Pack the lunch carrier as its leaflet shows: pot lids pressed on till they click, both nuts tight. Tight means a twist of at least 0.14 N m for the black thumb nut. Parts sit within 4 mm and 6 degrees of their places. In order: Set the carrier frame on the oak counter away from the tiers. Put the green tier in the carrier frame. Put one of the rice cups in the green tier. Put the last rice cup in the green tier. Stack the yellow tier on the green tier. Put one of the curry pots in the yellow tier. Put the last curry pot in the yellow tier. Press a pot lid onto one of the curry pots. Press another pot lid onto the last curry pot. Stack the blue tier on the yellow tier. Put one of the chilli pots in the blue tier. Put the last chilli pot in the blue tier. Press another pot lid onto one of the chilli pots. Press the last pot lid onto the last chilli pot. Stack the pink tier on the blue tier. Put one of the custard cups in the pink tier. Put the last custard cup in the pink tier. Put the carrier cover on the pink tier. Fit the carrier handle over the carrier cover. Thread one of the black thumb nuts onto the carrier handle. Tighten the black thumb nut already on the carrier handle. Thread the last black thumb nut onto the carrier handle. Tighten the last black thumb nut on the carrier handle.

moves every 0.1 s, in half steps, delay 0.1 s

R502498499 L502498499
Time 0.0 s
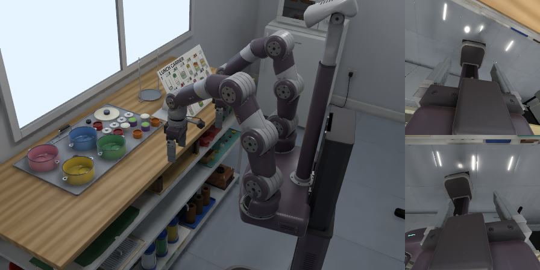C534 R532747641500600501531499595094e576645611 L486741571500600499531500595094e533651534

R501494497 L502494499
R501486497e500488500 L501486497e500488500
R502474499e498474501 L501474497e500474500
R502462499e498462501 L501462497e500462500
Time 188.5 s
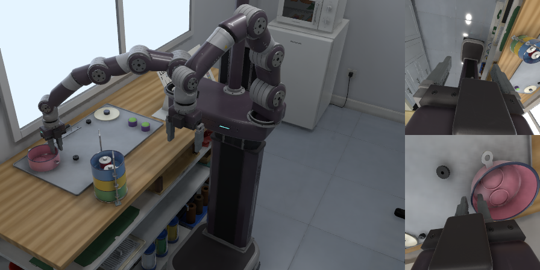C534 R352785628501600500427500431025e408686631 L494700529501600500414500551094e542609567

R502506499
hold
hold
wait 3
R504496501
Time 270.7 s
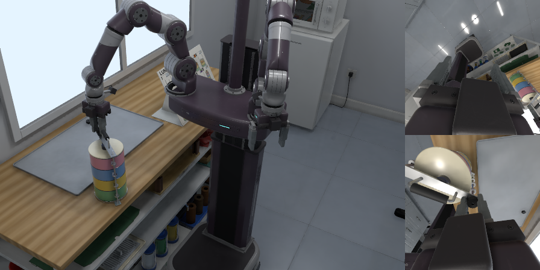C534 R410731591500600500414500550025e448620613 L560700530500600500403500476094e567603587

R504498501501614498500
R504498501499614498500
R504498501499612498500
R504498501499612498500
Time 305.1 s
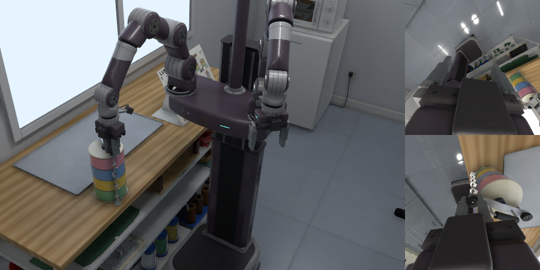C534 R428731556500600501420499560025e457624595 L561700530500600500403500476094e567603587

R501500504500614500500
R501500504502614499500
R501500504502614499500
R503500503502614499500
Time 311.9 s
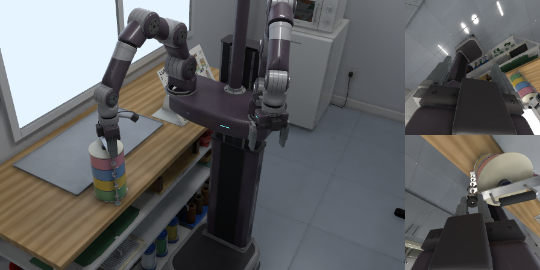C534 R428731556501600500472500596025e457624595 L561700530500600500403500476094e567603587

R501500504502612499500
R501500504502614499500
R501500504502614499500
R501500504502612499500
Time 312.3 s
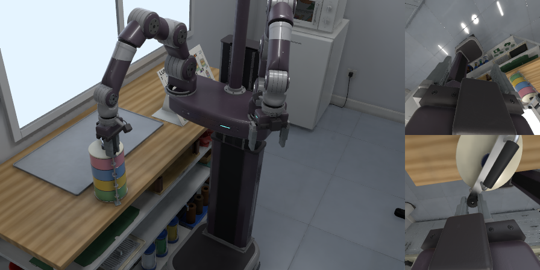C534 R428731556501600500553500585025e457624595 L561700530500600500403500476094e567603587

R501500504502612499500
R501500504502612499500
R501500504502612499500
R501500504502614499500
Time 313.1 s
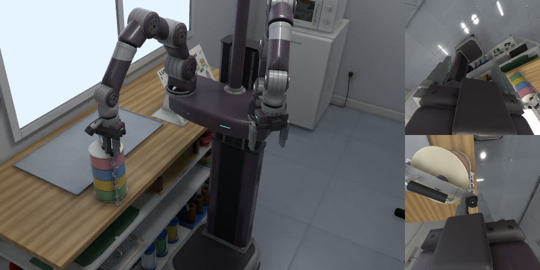C534 R428732556500600500591500458025e457624595 L561700530500600500403500476094e567603587

hold
hold
R501498502
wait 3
R501498504500456500514
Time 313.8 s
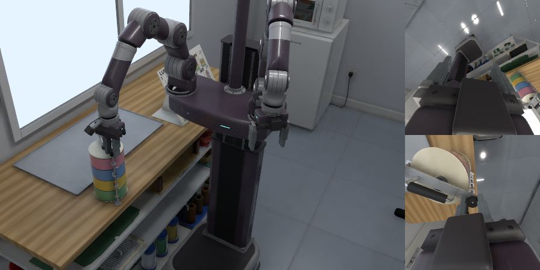C534 R428732556500600500591500458025e457624595 L561700530500600500403500476094e567603587

R501500504500410500509
R501500502500394500500
R502498501498392501500
R502498501498392501500
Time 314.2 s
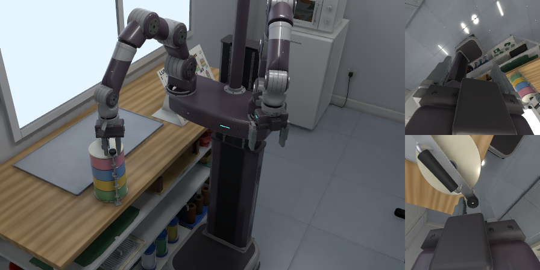C534 R428732556500600501598500518034e457624595 L561700530500600500403500476094e567603587

R501498502498392501500
R501498502500392500500
R501498502500392500500
R501498502498392501500
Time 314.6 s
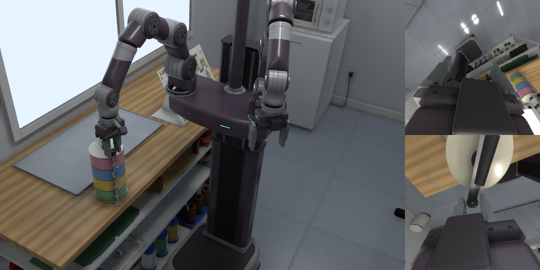C534 R428732556500600500555500584034e457624595 L561700530500600500403500476094e567603587

R501498502498392501500
R501498502500392500500
R501498502500390500500
R501498502498392501500
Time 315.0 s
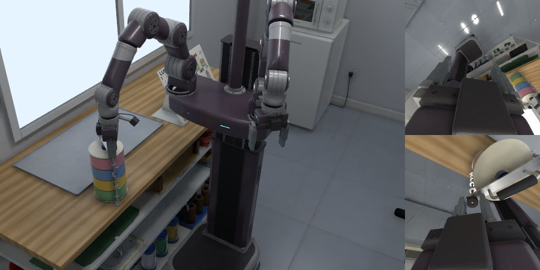C534 R428732556500600500478500598034e457624595 L561700530500600500403500476094e567603587

R501498502498392501500
R501498502499392502500
R501498502499392502500
R502498501500392500500
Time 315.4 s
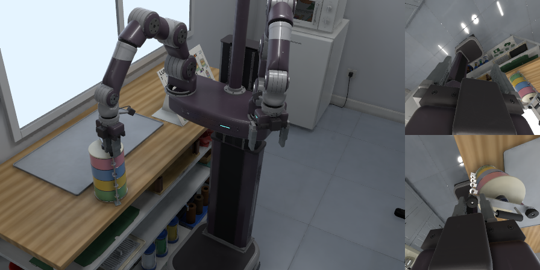C534 R428732557500600499415500552034e457624596 L561700530500600500403500476094e567603587

R501498502500400500500
R500500500500436500500
R501500502500476500500
hold
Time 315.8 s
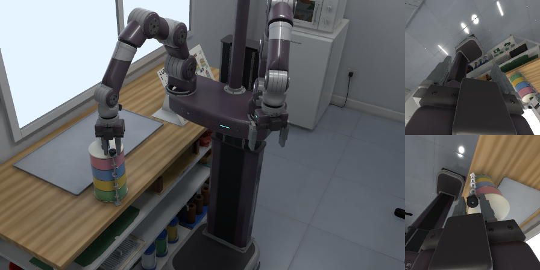C534 R428732556500600500400500496034e457624596 L561700530500600500403500476094e567603587

hold
R502498501500548500487
R502498499500596500500
R502498499500616500500
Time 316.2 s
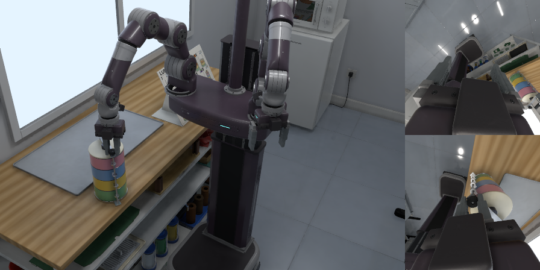C534 R428732556500600500402500519025e457624596 L561700530500600500403500476094e567603587

R500498500502616499500
R500498500502616499495
R500498500500616500500
R500498500500614500500
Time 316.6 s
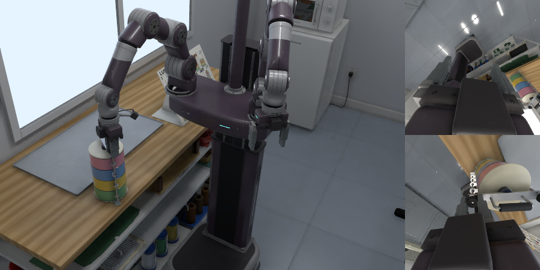C534 R428732556500600500450500587025e457624595 L561700530500600500403500476094e567603587

R500498500502616499500
R501498502502616499500
R501498502500612500500
R501498502500596500500
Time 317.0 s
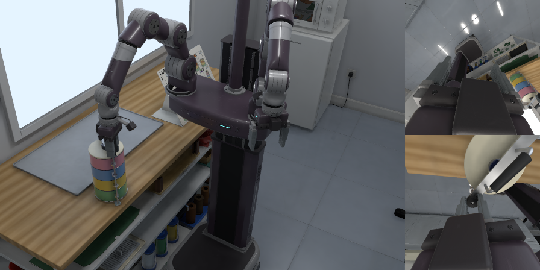C534 R428732556500600500533500594025e457624595 L561700530500600500403500476094e567603587

R501498502502576499500
R501498502502566499500
R501498502500566500500
R501498502500568500500
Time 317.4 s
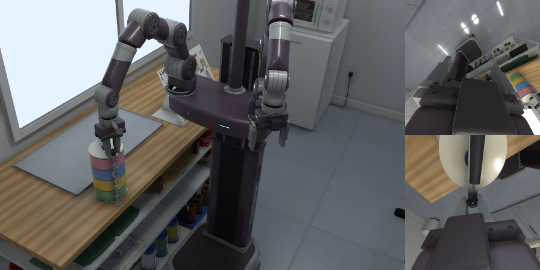C534 R428732556500600501579499562026e457624595 L561700530500600500403500476094e567603587

R502498501500562500500
R502498501500540500500
hold
hold
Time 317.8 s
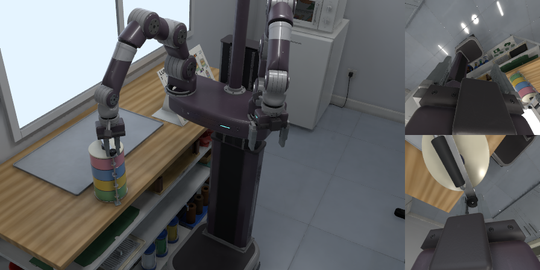C534 R428732556500600500595500531025e457624595 L561700530500600500403500476094e567603587

hold
hold
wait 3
R501498504500510500492
R501498504500518500500
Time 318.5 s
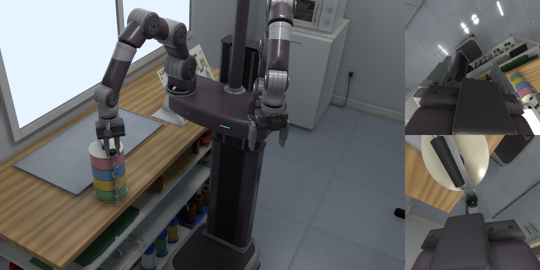C534 R428732556501600500595499530025e457624595 L561700530500600500403500476094e567603587

R503498503500516500500
hold
hold
hold
hold
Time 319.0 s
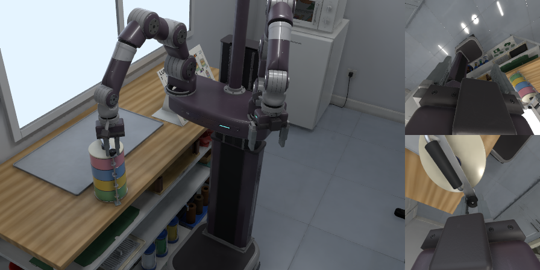C534 R428732556500600500597500523025e457624595 L561700530500600500403500476094e567603587

hold
R503498503500502500514
hold
hold
hold
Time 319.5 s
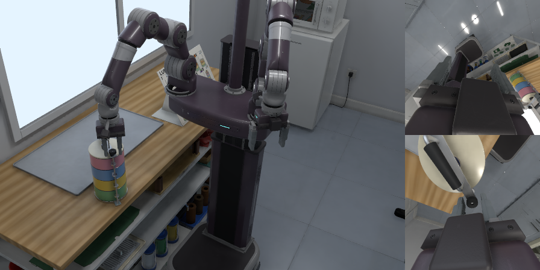C534 R429732556501600500598500522039e457624595 L561700530500600500403500476094e567603587

R501486502
R501468502
R501450502
R501440502
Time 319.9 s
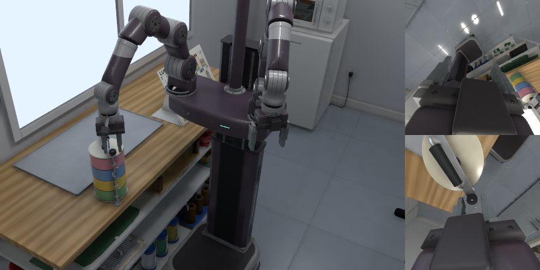C534 R429727556500600500598500522039e458622597 L561700530500600500403500476094e567603587

R498442515500504500500
R493454543502510499500
R486468575502518499500
R478486606500526500500
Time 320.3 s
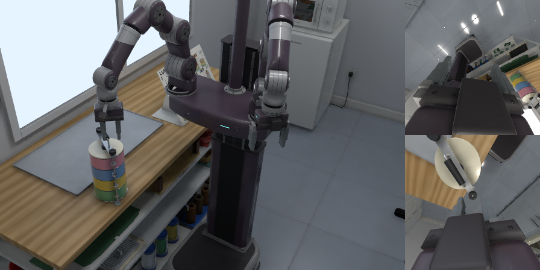C534 R427716562500600500599500517039e461616603 L561700530500600500403500476094e567603587

R476496623500530500500
R476500629502530499500
R475500627502530499500
R477500625502530501500
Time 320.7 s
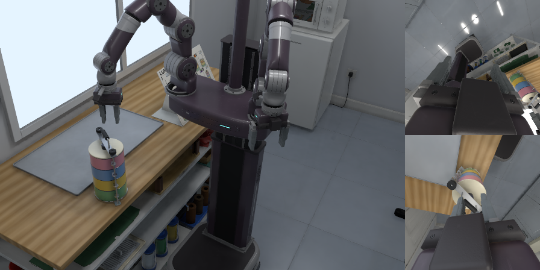C534 R422716588501600499600499496039e463611617 L561700530500600500403500476094e567603587

R477500619502528501500
R478500616504528501500
R480500614504528501500
R481500609502526501500
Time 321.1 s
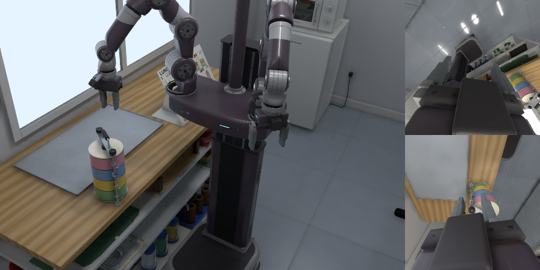C534 R418716613500600499597499475039e464609628 L561700530500600500403500476094e567603587

R483500596502522501500
R487500578504520499500
R491500557504514499500
R494500537502508501500
